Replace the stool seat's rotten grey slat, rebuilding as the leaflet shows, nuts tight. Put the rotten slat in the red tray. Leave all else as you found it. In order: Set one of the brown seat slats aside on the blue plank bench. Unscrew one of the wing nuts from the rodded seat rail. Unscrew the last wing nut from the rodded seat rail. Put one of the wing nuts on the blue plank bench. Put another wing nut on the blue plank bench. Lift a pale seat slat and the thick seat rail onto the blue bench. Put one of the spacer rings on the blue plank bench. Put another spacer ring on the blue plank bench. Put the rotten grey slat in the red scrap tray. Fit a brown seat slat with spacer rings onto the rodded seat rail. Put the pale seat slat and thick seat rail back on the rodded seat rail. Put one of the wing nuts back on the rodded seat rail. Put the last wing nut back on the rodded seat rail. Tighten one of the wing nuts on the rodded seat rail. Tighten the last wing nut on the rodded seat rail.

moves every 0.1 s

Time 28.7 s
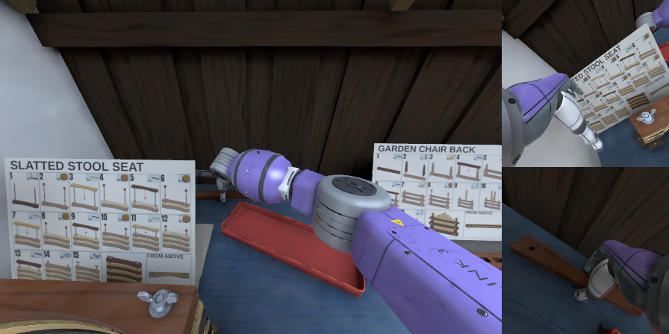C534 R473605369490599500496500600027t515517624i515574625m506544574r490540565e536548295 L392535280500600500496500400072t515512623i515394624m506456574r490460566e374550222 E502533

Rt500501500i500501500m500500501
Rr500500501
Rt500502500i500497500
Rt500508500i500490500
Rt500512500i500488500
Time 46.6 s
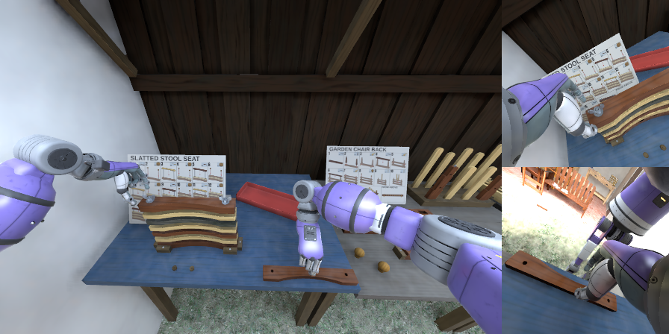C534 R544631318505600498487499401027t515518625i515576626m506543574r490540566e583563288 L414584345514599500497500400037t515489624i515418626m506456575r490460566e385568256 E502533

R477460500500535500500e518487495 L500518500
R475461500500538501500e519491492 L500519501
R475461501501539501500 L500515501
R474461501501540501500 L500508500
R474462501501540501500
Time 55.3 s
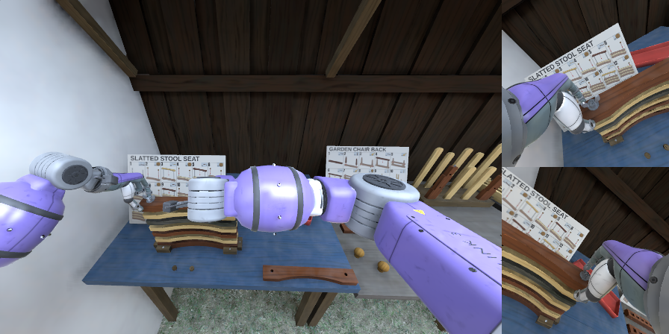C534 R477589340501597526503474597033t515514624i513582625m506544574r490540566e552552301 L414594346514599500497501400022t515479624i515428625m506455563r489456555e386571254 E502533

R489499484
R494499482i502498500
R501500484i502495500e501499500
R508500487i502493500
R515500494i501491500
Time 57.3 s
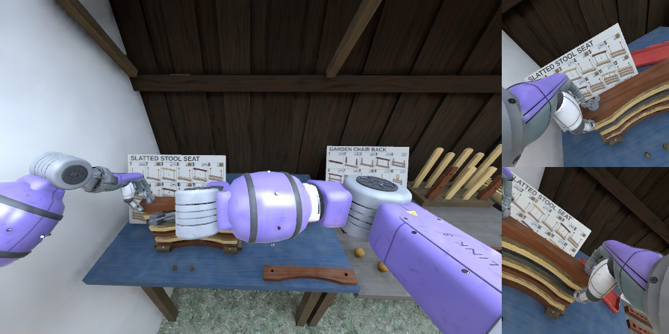C534 R476589332500597526503474597035t515514624i516586626m506544574r490540566e551552301 L414594346514599500497500400022t515479624i516428625m506455563r489456555e386571254 E502533

R517500501i500491500 Lt503475494
R517500508i499492499e517496499
R515500514i498495499e514494500
R510500518
R502500519i498503500
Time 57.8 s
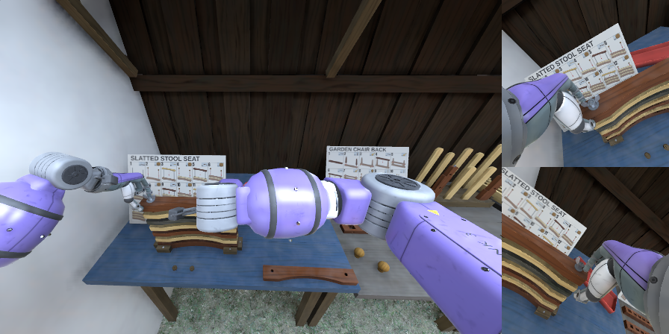C534 R482589336500597526502474597029t515514624i516572624m506544574r490540566e558551301 L414594346514599500497501400022t515479624i516428625m506455563r489456555e386571254 E502533

R495500517i498505501 Lt502477494i502523493
R489500511i498507501
R484500505i499509501
R481500497i500508500
R481500491i501506500
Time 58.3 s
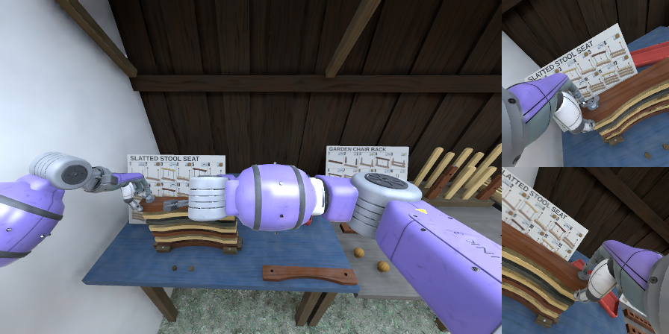C534 R477589340501597526503474597033t515515624i513580625m506544574r490540566e552551301 L414594346514599500497500400022t515479624i514428625m506455563r489456555e386571254 E502533

R486499486
R493499483i502498501 Lt503476493i504524493
R500499484i502495501e500499500
R506500486i502493500e506498500 Lt503474493i504524493
R512500493i502491500 Lt503473493i504525493
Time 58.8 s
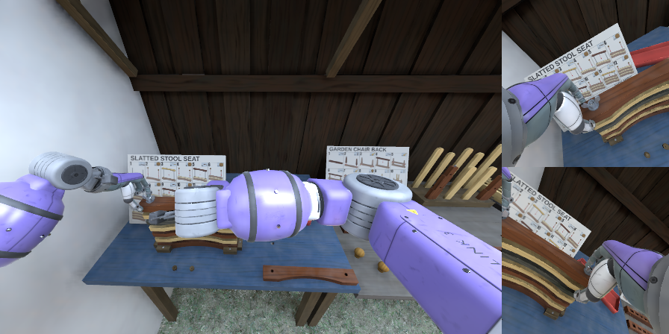C534 R476588332500597526503474597036t515514624i515586626m506544574r490540566e550552301 L414594346514599500497500400023t515479624i515429625m506455563r489456555e386571254 E502533

R517500500i501490500 Lt503472492i504526492
R517500508i499491500
R516500514i499494499 Lt502472492
R510500518i498499499 Li503527492
R503500519i498502500
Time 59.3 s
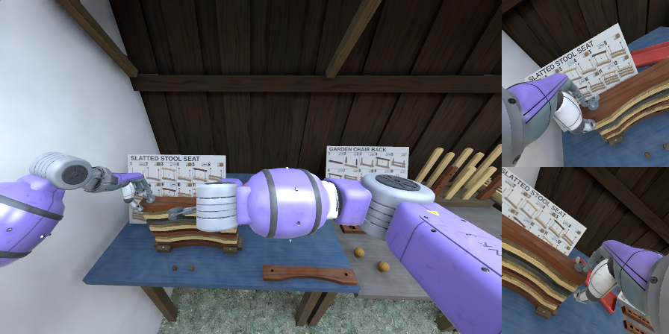C534 R482588336500597526502474597028t515514624i517572625m506544574r490540566e558551300 L414594346514599500497501400022t515479624i515428625m506455563r489456555e386571254 E502533

R496500516i498505500
R490500512i498507501 Lt502475493i504527492
R484499506i498509501 Lt502476494i504526493
R480499499i499511501e482497502 Lt502478494i504525493
R482500491i501508500 Li503524493
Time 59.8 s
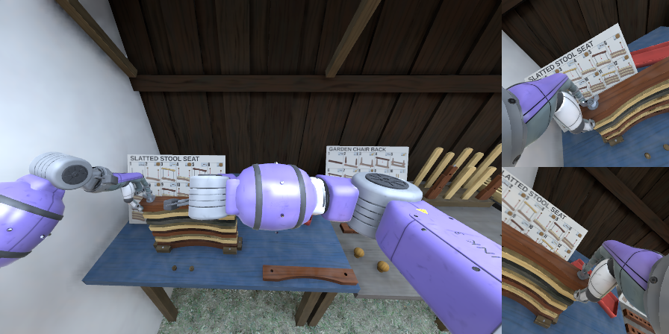C534 R478588340501597526503474597032t515515624i513579625m506544574r490540566e552551301 L414594346514599500497501400022t515478624i515427625m506455563r489456555e386571254 E502533

R486500488i501505500 Lt502479495
R491500490i502500500 Li503523494
Ri502496501
Ri502494500 Lt502477494
Ri502493500
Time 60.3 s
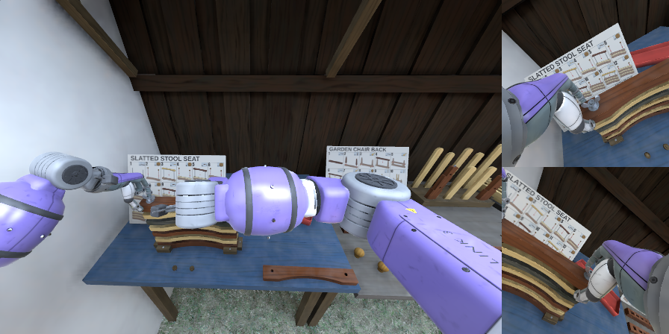C534 R474588336501597526503474597035t515514624i515584626m506544574r490540566e549551301 L414594346514599500497501400023t515479624i516428625m506455563r489456555e386571254 E502533

Ri501494500 Lt502475493i503524493
Ri500498500 Lt502474493i503525492
hold
Lt502473493i503526492
R499499505499500500500t500497500i500503500 L500503500t501486497i501514497
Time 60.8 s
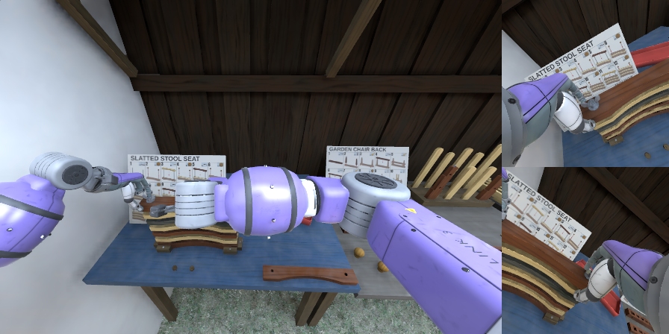C534 R474588336500597526503474597032t515514624i515579625m506544574r490540566e549551301 L414594346514599500497501400022t515479624i516428625m506455563r489456555e386571254 E502533

R498497514497500500500 L500501500t500499500i500500501
R500496520495500500500 L500500500t500501500i500499500
R508497521492500500500 L500499500t500502500i500499500
R513499515491500502500 L500497500t500502500i500499500
R513502506492500504500 L500494500t500502500i500498500
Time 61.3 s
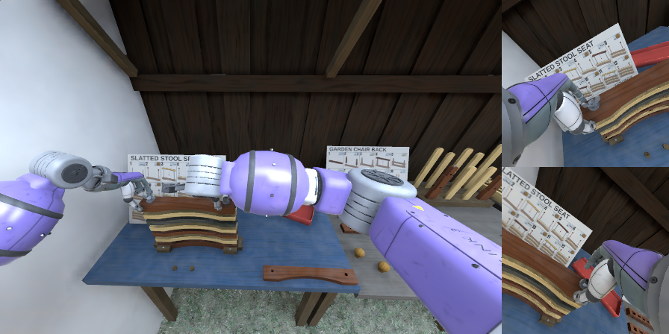C534 R476587344500599515503485599036t515512624i516582625m506544574r490540566e551549301 L414593346514599500497500400027t515482624i516426626m506455563r489456555e386570254 E502533

R513505501493500506500 L500489500t500503500i500496500
R512507499494499507500e520504497 L500482500i500497500m500500502r500501502
R512507500494499507500 L501480500502511501500m500501506r501502505
R512506500493500506500 L503484500506531503500r501503506
R509507500494500505500 L504490499509545504500i499500500m500500506r501502507
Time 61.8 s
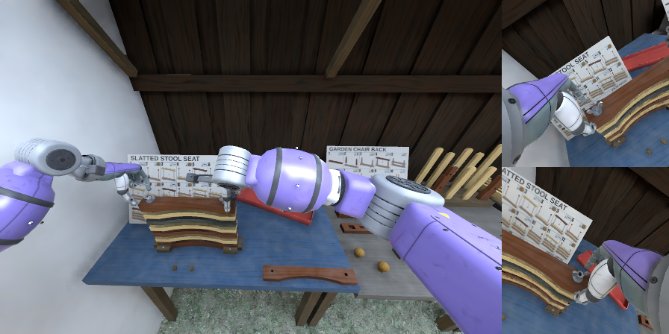C534 R482590344488599503503498600036t515512624i516582625m506544574r490540566e561552300 L414585346512599501477504403030t515484624i516422626m506456568r490459560e385567256 E502533

R504508500 L504494500510549504500m500500506r500501505
R501508500 L504497500510550504500r500500504
R500507500 L504498500510551505500
R500505500 L504498500510550505500m500500501
L504497500511551504500
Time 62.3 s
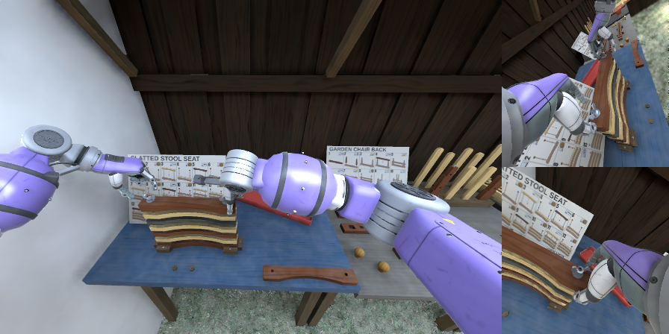C534 R483593344486599500503500600036t515512624i516582625m506544574r490540566e563554299 L416583346509599511409512461031t515485624i515422626m506456574r490460566e390565267 E502533

L504498500510551504500
L504498500510550505500e514474532
L504497500511551506500e510464529
L501497499510549506500e510462525
L501498500508538504500e510471519
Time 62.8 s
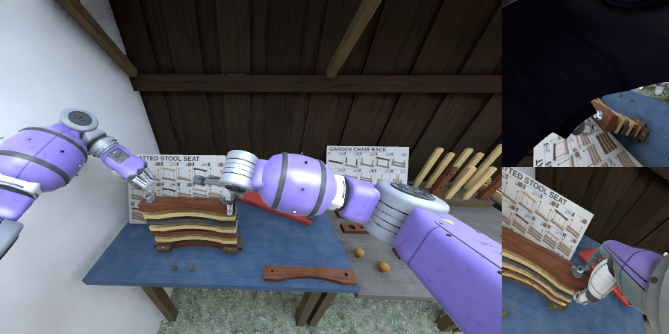C534 R483593344486599500503500600036t515512624i516582625m506544574r490540566e562554299 L419581346515597519414503552031t515485624i515422626m506456574r490460566e397551283 E502533

L500499500504519502500
L500500500
R500500500
hold
hold
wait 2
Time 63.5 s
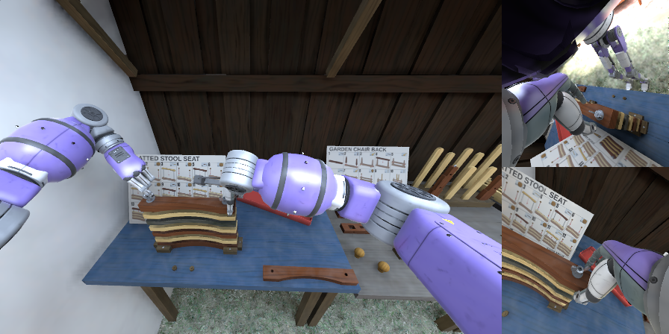C534 R483593344486599500503500600036t515512624i516582625m506544574r490540566e563554299 L419581346517597520424500565031t515485624i515422626m506456574r490460566e398547285 E502533

hold
Rt500506500i500494500 L500504500t500494500i500507500
R501500499t500512500i500489500 L500509500t500489500i500512500
Rt500512500i500488500 L500512500t500488500i501514500e498500498
R500501500t500509499i500492499r500500499 L500512500t500489500i500507499e497499498
Rt501519495i502481495m500500497r500500497 L499511499t500494500i500505499e498501498
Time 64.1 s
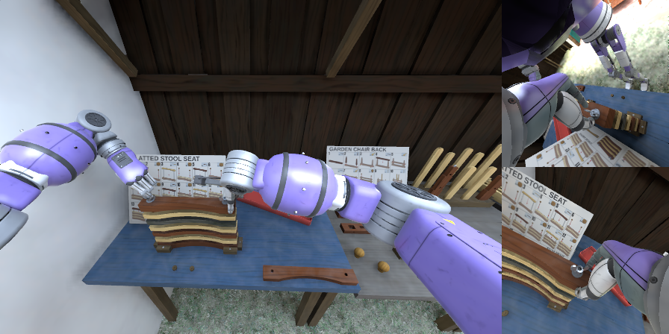C534 R484593344486599500503500600023t515520625i515574626m506544574r490540566e563554299 L419585346517597520424499565012t515473624i515435626m506456574r490460566e398547285 E502533

Rt503532489i504469489 L500510499t500493498i501511497m500500499r500500499
R500500500t503534488i504467488m500500497r500500497 L500506500499498500500t499500500i500501500m500500501r500500501
Rt503536487i505465486m500500497r500500497 L501504501498496501500t500498500i500501500r500500501
R500501500t504534488i506466488m500500497 L501501501497495502500t501494499i500504499m500500499r500500499
R500503500t504531489i506469489m500500497r500500497 L501500501497493503500t501495499i501504499m500500497r500500497
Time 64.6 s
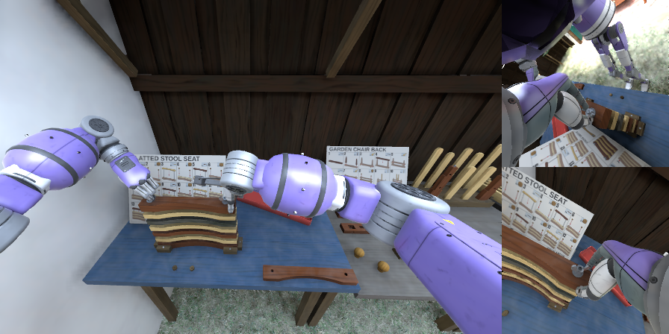C534 R484593344486599500503500600021t515522624i517573625m506544569r490540561e563555299 L419588346514597518421500562005t515468624i516440625m506456574r490460566e398549285 E502533

R500504500t502528491i502471490m500500497r500501497 L501500501495486504500t501493498i501506498
Rt500527492i499472491m500500497 L501500501493478504500t501492498i501507498m500500497r500500497
R499504500m500500497r500501498 L500500502491469504500m500500497r500500497
Rt502526493i503474493m500500497r500501498 L500500502489461503500t503494499i500505499m500500497
Rt502524493i503475493m500501498 L500501502490452501500t505493499m500500497r500500497
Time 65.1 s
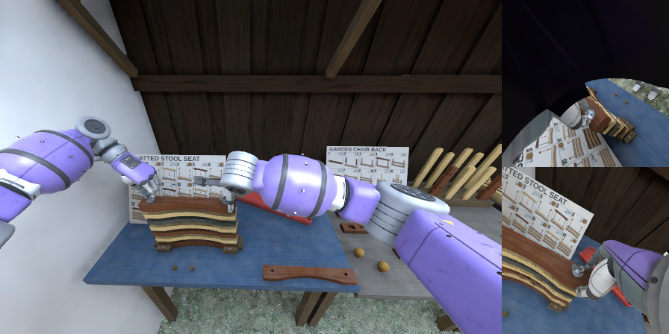C534 R484594344486599501503500600021t515522624i515573625m507544564r490541557e563555299 L419588346501600507402500521004t508467623i517440625m507456569r490459561e394550281 E502533

Rt502523494i503477494r500501499 L499500503493445500500t507492498i500507498m500500497r500499498
Rt502522494m500501499r500501499 L499500502497443500500t508490498i501509498m500500497r500499498
L499500501499443500500t506490497i501509497m500500497r500499498
L499501500500446499500t502495499i501506498
Rt502524494i503474493 L499501500501449499500t501496499i500505498
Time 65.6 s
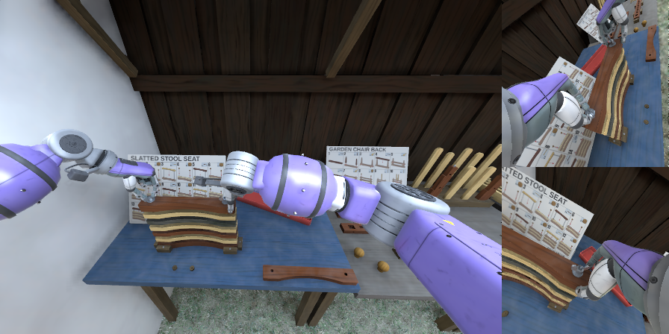C534 R484594344486599501503500600022t515522624i515573625m506545563r490543556e563555299 L419588347499600499431499428002t513465623i516441625m507456565r490458558e381549262 E502533

L499501500501452500500t501497500i500504499
Rt502525493i503474492 L499501500501452500500m500500501r500500501
L499501501501459500500
Rt502525493i503476493 L499501501501477500500t501498499i500504499m500500502
Lt501499500i500502500m500500502r500500502
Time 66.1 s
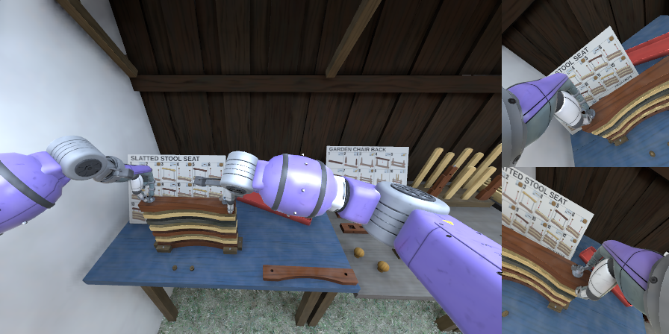C534 R483594344486599501503500600022t515521624i515572625m506545563r490543556e563555299 L419588347500600500496500400003t512466624i516441625m507456566r490458558e379548258 E502533

Lt502499500m500500503r500501503
Li500501500m500500503
L500501498502500500500t501499500m500500501r500500501
L502502493508500500500t500499500i500500499m500500499r500499498
L503503489514500500500t500501500i500499500m500500498
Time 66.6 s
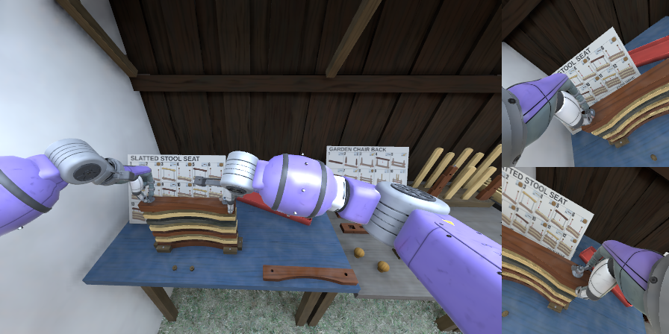C534 R483594344486599501503500600022t515521624i515572625m506545563r490543556e563555298 L419588346500600506497506400004t512467624i516439626m507456568r490459561e378547255 E502533

L501505489517500499500t500502500
L501506491515500499500t500503500i500501500
L501505494508501499500t500504500i500502499
Lt501510500i500498498m500500502r500501502
Lt503518500i501492498m500501503r500501504
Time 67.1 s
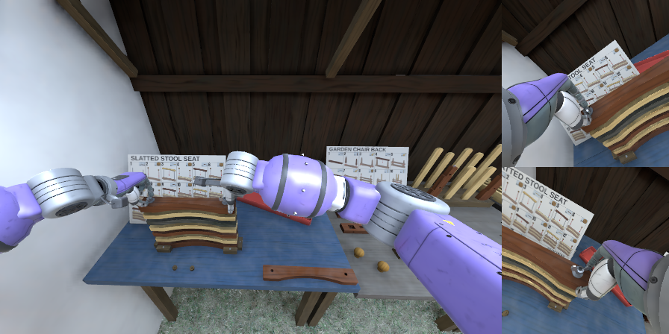C534 R483594344486599501503500600022t515521624i515572625m506545563r490543556e563555299 L419589343501597526497526404009t512467623i515432626m507456567r490458559e374543246 E502533

Lt504526500i501487498m500502504r500501505
L501501500500500500500t502514501i500488499m499500505r500501504
Lt501504500i500494500
L497500499t500497501i500500501r500500502
L490500496t500497500m500500501
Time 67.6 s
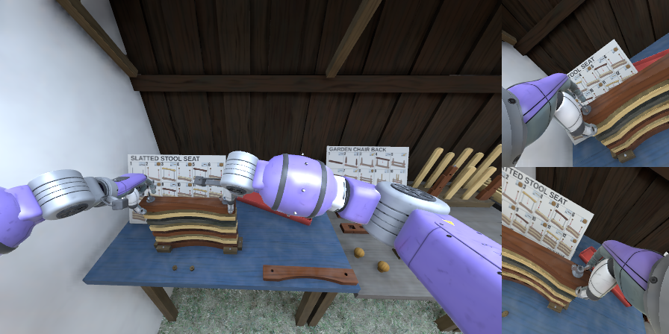C534 R484594344486599501503500600022t515521624i515572625m506545563r490543556e563555299 L419590343501597526497526403035t515487624i515418625m506457573r490460565e374543245 E502533

L486501492
L486501488i499502500
L490500484i499503500
L496500483i499504500
L503501485i499506500
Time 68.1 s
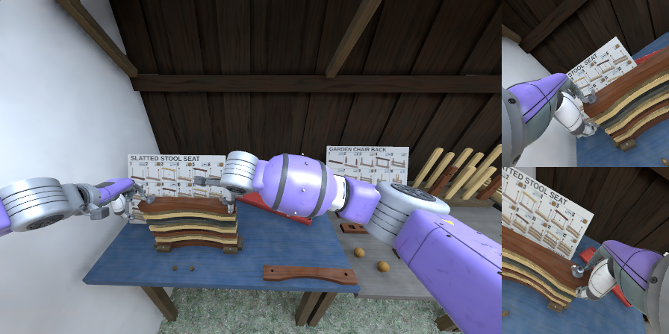C534 R483594344486599501503500600022t515521624i515572625m506545563r490543556e563555299 L414589336501597526497526403034t515486624i515417625m506457574r490460566e373535238 E502533

L510501490
L515500495i500507500
L518500502i501506500
L517500509i502505500
L514500514
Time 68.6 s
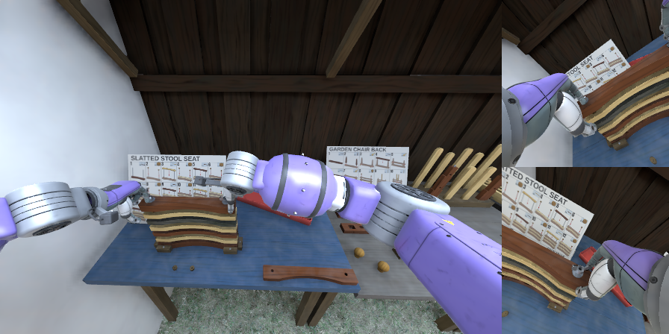C534 R484594344486599501503500600022t515521624i514572625m506545563r490543556e563555299 L421590335501597526498526403030t515486624i514424625m506457574r490460566e373538241 E502533

L509500517
L502500518i501498500
L495500516i501496500
Rt501525493 L489499510i500494500
L484499504i499492500
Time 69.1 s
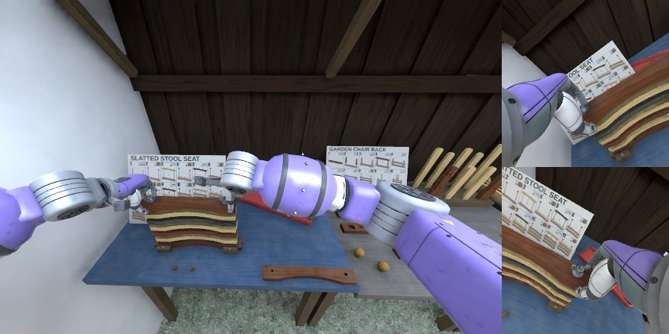C534 R483594344486599501503500600022t515521624i515572625m506545563r490543556e563555299 L421589342501597525497525403029t515486624i517426625m506457574r490460566e374543246 E502533

L482500497i499492500
L482500491i498493500
L486500485i498496500
L493500482i498500500
L500501483i499504500
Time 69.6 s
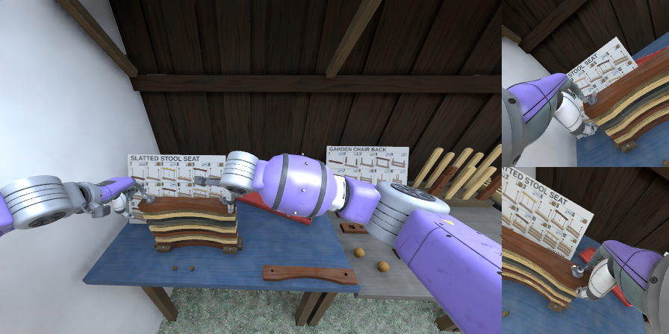C534 R483594344486599501503500600022t514521624i514572625m506545563r490543556e563555299 L414589337501597526497526403036t515486624i515414625m506457574r490460566e373536239 E502533

L507501487i499506500
L513500493i500508500
L516500499i501509500
L518500506i502509500
L517500511i503508500
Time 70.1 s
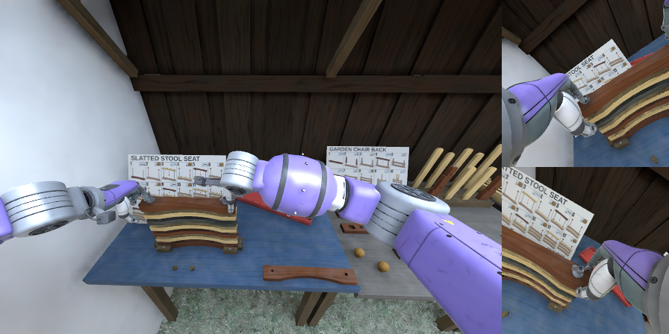C534 R484594344486599501503500600022t514521624i514572625m506545563r490543556e563555299 L420589335500597526498526403033t515486624i513420625m506457574r490460566e373537240 E502533

L513501515
L506500518i502502501
L498500517i501498501
L491500512i500495501
L486500506i499493501
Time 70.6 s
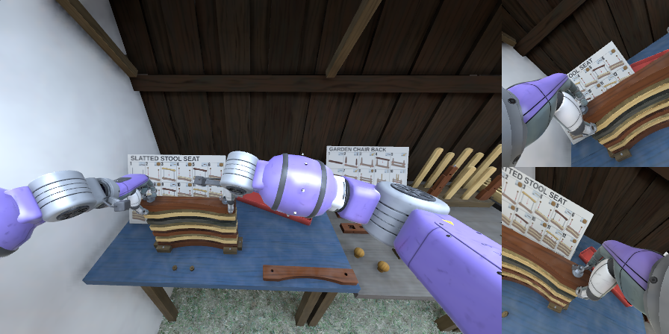C534 R483594344486599501503500600022t514521624i514572625m506545563r490543556e563555299 L421589342501597525497525403028t515486624i517428625m506457574r490460566e374543246 E502533

L482500500i499492501
L481500493i498493500
L483500488i498495499
L490500484i498499499
L498500483
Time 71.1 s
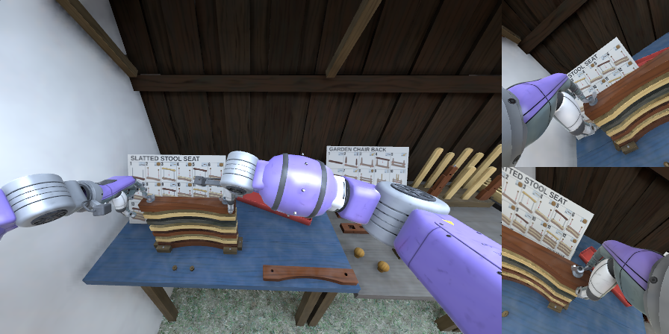C534 R484594344486599501503500600022t514521624i514572625m506545563r490543556e563555299 L414589338501597526497526403035t515486624i515415625m506457574r490460566e373536239 E502533

L505500485i499505500
L511501490i500507500
L515501496i500508500
L518500503i501508500
L517500510i502507500
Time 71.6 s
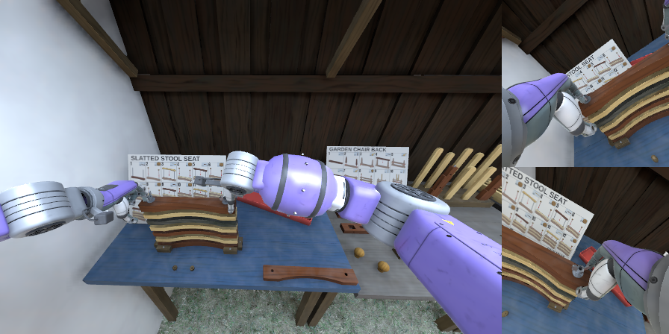C534 R484594344486599501503500600022t514521624i514572625m506545563r490543556e563555299 L419589334501597526498526403033t515486624i513420625m506457574r490460566e373536239 E502533

L514500515i502505500
L510501517i502503500
L501500517
L493500514i501496500
L487500509i500494501
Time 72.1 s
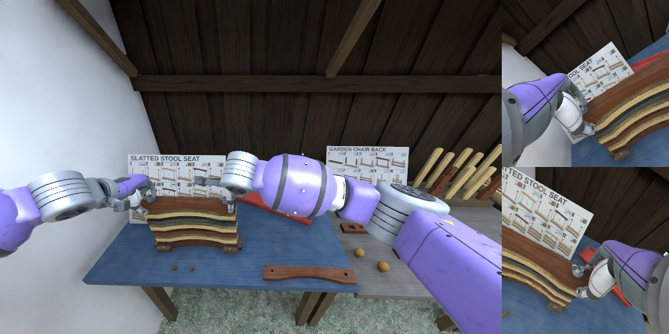C534 R484594344486599501503500600022t514522624i514572625m506545563r490543556e563555299 L422589341501597525497525403028t515486624i516428625m506457574r490460566e374543246 E502533

L483500503i500492501
L481500496i499493501
L482500489i498494500
L487500485
L494500483
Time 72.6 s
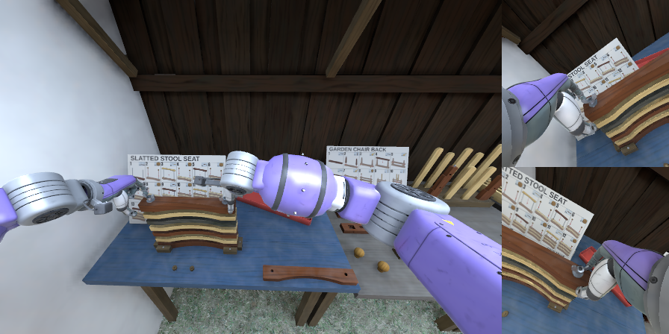C534 R484594344486599501503500600022t514521624i514572625m506545563r490543556e563555299 L414588338501597526497526403035t515486624i516415626m506457574r490460566e373537239 E502533

L502501484i499504500
L509500488i499506500
L514500494i500507500
L517500501i501508500
L517500507i502508500
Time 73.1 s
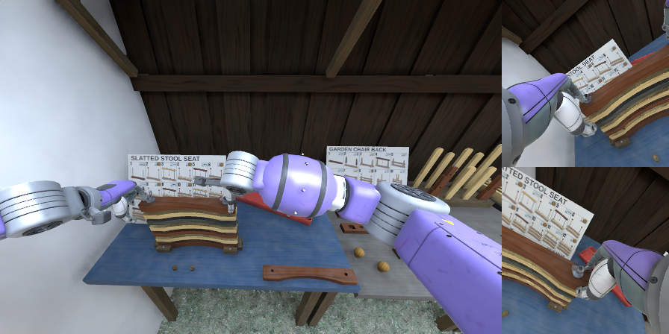C534 R484594344486599501503500600022t514521624i514572625m506545563r490543556e563555299 L419588334501597526498526403033t515486624i513418625m506457574r490460566e373535238 E502533

L515500513
L512500514i502504500
L508501510i502502500
Li501498500
L500500501i500497500
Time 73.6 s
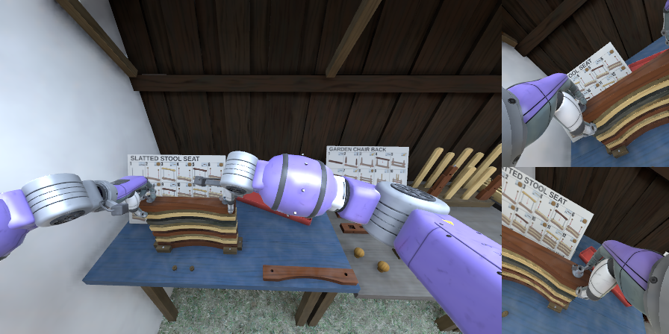C534 R483594344486599501503500600022t514521624i514572625m506545563r490543556e563555299 L423588338501597525497525403030t515486624i516425625m506457574r490460566e374542244 E502533

Li499496500
hold
hold
hold
hold
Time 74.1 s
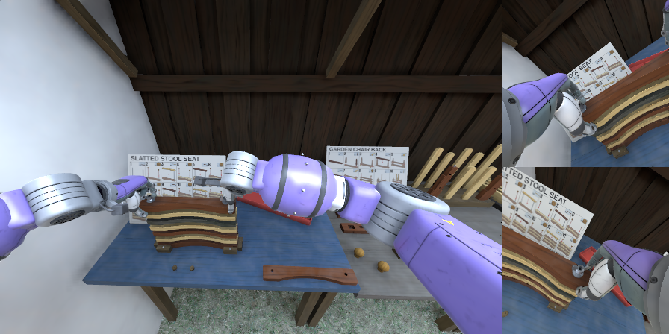C534 R484594344486599501503500600022t514521624i514572625m506545563r490543556e563555299 L423588339501597526497526403032t515486624i515421625m506457574r490460566e374542244 E502533

R500502500t501522494i504478494 L499490501500497500500t500498500i500501500
R500501500t500510498i502490498 L497482502499493500500t500495500i500505500e501497505
R501500500t500499500i499500500 L497485504498484499500t500495500e504504515
R500499500i499501500 L496494504496475498500t500495500i500505500e508516524
R500496500t500498500i500501500 L496499504495470497500t500496500i500505500
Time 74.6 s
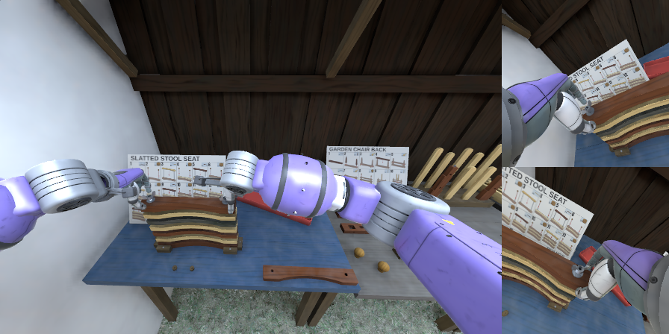C534 R484593344486599500503500600025t514520624i514574625m506545563r490543556e563555299 L422583339497597522519522404025t515481624i515425625m506457574r490460566e376544249 E502533

R500491500t500498500i500502500 L495498505496469498500t500496500i500505500
R500487501500499500500t500497500i500503500 L494500506496470498500t500496500
R499483501500497499500 L494500506495470498500i500504500
R498485502502493498500i500501500m500499504r500499504 L494500506495469498500t501489498i502512498m500499498r500500498
R498490502504488496500m500498507r500498506 L495501505495470498500t500499500i500502500m500499501r500501500
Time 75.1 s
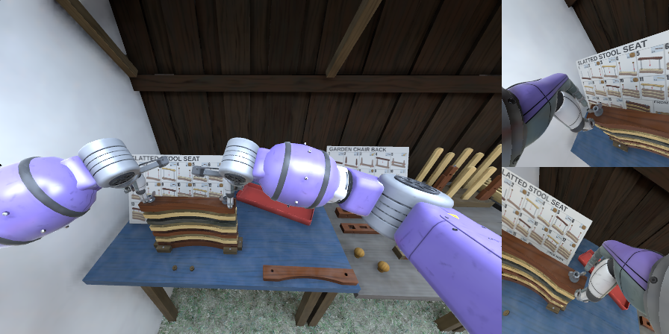C534 R483586344488599501498499600029t514516624i514577625m506545563r490542556e563551300 L418582342493599511568513428015t515474624i515433625m506457573r490460566e385554267 E502533

R499494503504485495500t501500500i501500500m500499508r500498508 L495501505496473499500i500498500e519503528
R498494503504485495500m500500506 L496501504497479499500i499494501m500500502r500500501e511486521
R498494503504486496500m500500505r500500504 L497500502498488500500e504484512
R497494502504487497500r500500502 L498500500499495500500
R498497501503489497500
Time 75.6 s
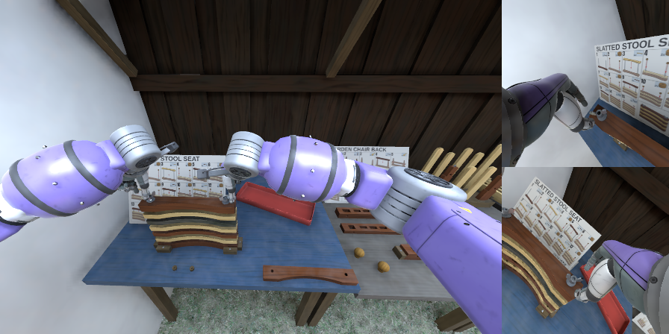C534 R483583346495600506472493596029t515516624i515577625m506543573r490541565e565548300 L416582343492600504588509453017t515475624i515431625m506456575r490460566e391551276 E502533

R499496502502492497500r500500501
hold
R500500500500499500500
hold
hold
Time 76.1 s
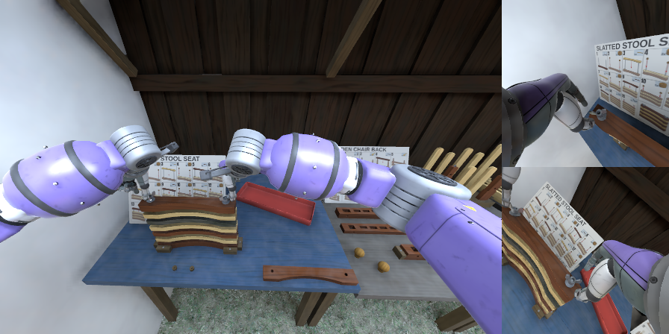C534 R482582346497600508464491593029t515516624i515577625m506543574r490541566e565547300 L416582343492600504588509453017t515475624i515431625m506456575r490460566e391552276 E502533

R499502500t500503500i500498500 Lt500497500i500503500
R499503501t500508500i500492500 L501502500t500496499i500503499
R499503501t500512500i500489500 L501503500t501485496i501514496m500500497r500500498
R500503500t500502500i500498500 L500503500t500499500i500502500m500500499r499500500
R500504500t501513497i502487497m500500498r500500498 L500504500t501491498i501509498m500500499r500500499
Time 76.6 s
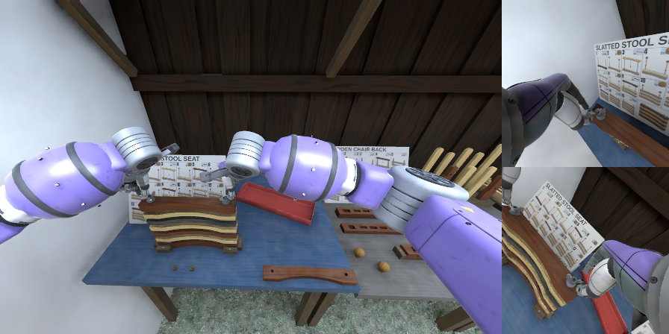C534 R482583346497600508465491593017t515525624i515569625m507543574r490541566e565547300 L417583343492600504588509453005t515467623i516439624m506456573r490460565e391552276 E502533

R500505500t500502500i500496500m500500501r500499500 L500505500t499506502i499495502m500500502r500500501
R500505500m500500501e502499500 L500505500t500497500i500503500m500500501
R500504500i499503501r500500501 L500504500t501489496i502511496m500500498r500500498
R501502500t501513497i502487496m500500498r500501499 L500503500t500503501i500497501m500500501r500500501
R500501500t500501500i500499500m499500500r500501500 Li499493502m500500501r500500501
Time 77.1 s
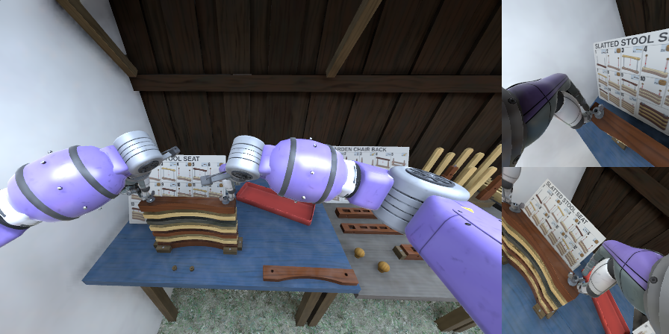C534 R482585346497600508465491593002t516534623i516558623m507543573r490540565e565548300 L417585343492600504588509453000t516464623i516442624m506456574r490460565e391553275 E502533

Rt500506499i500495499m500500499 Lt499511503i498489503
Rt499494502i498507502m500500501 Lt500504501i499496501
Rt499499501i499502501 Lt500497500i500503500
Rt500502501i500500501 Lt500493500i500506500
Rt500505500 Li501506500
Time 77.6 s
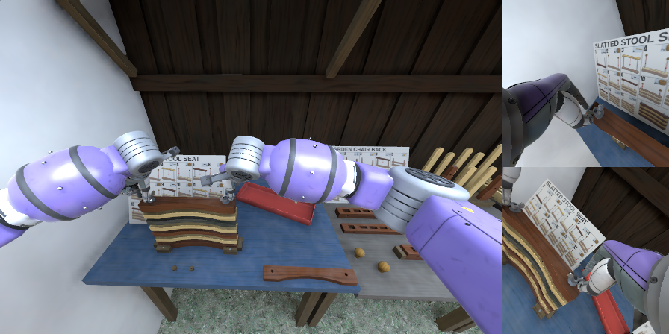C534 R482585346497600508465491593004t515533624i516561625m506543574r490541566e565548300 L417585343492600504588509453004t515467624i515439626m506456574r490460566e391553275 E502533

Rt500505500i500496500 Lt500495500i501506500
Rt500505500i500496500 Lt500496500i501506500
Rt500504500i500496500 Lt500496500i500506500
Rt500504500i501496500 Lt500496500i500506499
Rt500504500i501496500 Lt500495500
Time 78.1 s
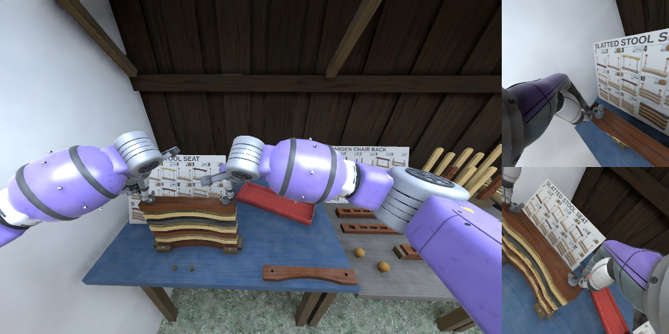C534 R482585346497600508465491593000t515539625i516556626m506543574r490541566e565548300 L417585343492600504588509453000t515462625i516446626m506456574r490460566e391553275 E502533

Rt500503500 Lt500497499i501505499
Rt500504498i500496498 Lt501492497i502509497m500500498r500500498
Rt501508497i501492497m500500497r500500497 Lt501490496i502512496m500500497r500500497
Rt501510496i501491496 Lm500500497
Rm500500497r500500497 Lt501489496i502512496m500500497r500500497
